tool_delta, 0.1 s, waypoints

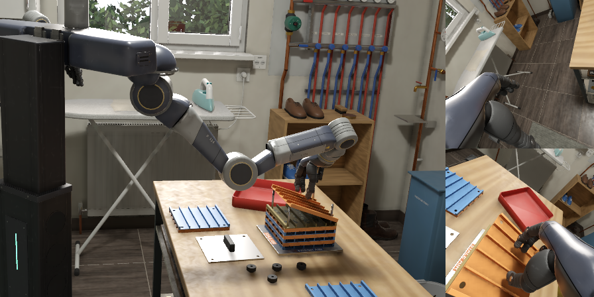R 277 587 1632, -12 99 -3, -26 0 97, 42, tips 15 18 124, 24 75 125, 6 75 125, -10 41 66, -21 39 60. L -500 382 1975, 0 100 0, -54 0 -84, 96, tips 15 12 123, 21 -106 124, 4 -106 125, -13 -107 122, -28 -104 102. Base. Camera 746, 2 28 96, 100 -6 0

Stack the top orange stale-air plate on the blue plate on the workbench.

R488503516499524500501t500499500i500500500m500500500r500500500l500500500 L500500500 B500500500
